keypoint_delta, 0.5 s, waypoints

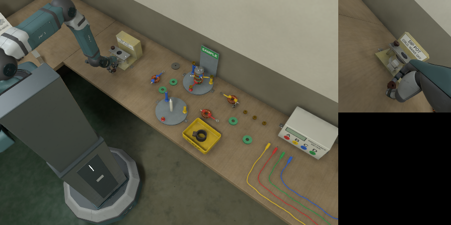R -399 1246 1084, 0 100 0, 48 0 88, 10, tips 15 30 124, 15 65 125, 6 44 65. Base. Camera 1279, -4 85 52, 100 5 0

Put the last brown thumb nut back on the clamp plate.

R510425509505500509495501492t501511496i502488497m500501498 B500500500
